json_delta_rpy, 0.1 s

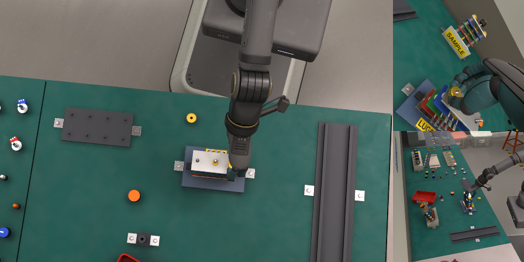R 495 63 112, 4 -11 -99, 98 17 2, 14, tips 10 30 103, 20 55 105, 3 58 106. Base. Camera 703 50 1344, -20 -6 -98, -27 96 -1

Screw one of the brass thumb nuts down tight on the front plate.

{"arm": {"position": {"x": 0.3, "y": 1.2, "z": -1.0}, "rotation": {"roll": -0.2, "pitch": -0.1, "yaw": -7.1}, "grip": 0.00, "middle": {"middle_x": 0.4, "middle_y": -2.0, "middle_z": -1.0}}}
